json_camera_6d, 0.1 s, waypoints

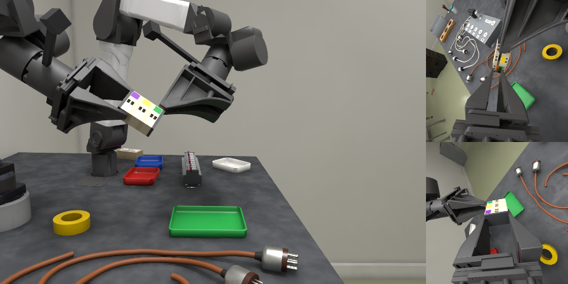R -129 -57 489, 83 53 18, -31 71 -64, 39. L -78 -58 520, -30 70 -64, -48 47 74, 14. Camera 264, 3 -98 -20
{"right": {"position": [-0.129, -0.057, 0.489], "rotation": [0.467, -0.471, -0.749, -0.310, 0.706, -0.637], "gripper": 0.039}, "left": {"position": [-0.078, -0.058, 0.520], "rotation": [-0.826, -0.530, -0.191, -0.475, 0.474, 0.741], "gripper": 0.014}}

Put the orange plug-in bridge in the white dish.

{"right": {"position": [-0.129, -0.057, 0.489], "rotation": [0.464, -0.470, -0.751, -0.314, 0.705, -0.636], "gripper": 0.035}, "left": {"position": [-0.078, -0.058, 0.519], "rotation": [-0.826, -0.530, -0.191, -0.475, 0.474, 0.741], "gripper": 0.014}}
